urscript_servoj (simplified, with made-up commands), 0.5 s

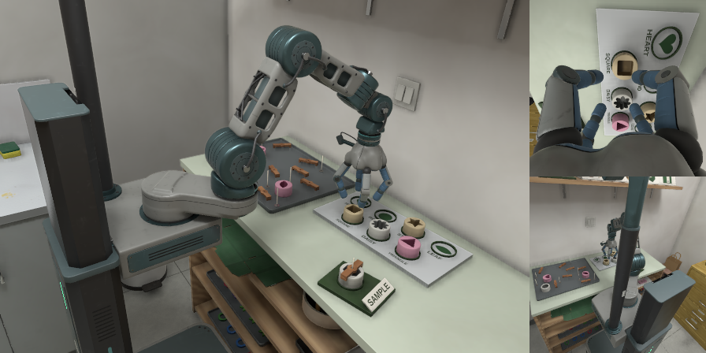R joints 47 -38 23 106 0 51 32, 552 -179 117, 0 0 -100, 76 -65 1, 71, tips 0 -45 157, 44 0 157, 0 45 158, -44 0 157. Torso joints 590. Base. Camera -273 -868 713, 51 72 -47, 82 -57 3
servoj([0.8145, -0.6665, 0.4002, 1.8430, 0.0056, 0.8936, 0.5541])
rq_move(142)
set_thumb([0.000, -0.045, 0.157])
set_index([0.044, 0.000, 0.157])
set_middle([0.000, 0.045, 0.158])
set_ring([-0.044, 0.000, 0.157])
set_torso([0.590])
set_base([0.000, 0.000, 0.0000])

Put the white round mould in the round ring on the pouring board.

servoj([0.6662, -0.8034, 0.2984, 1.9982, -0.0015, 0.8449, 0.7865])
set_index([0.045, 0.000, 0.157])
set_middle([0.000, 0.045, 0.157])
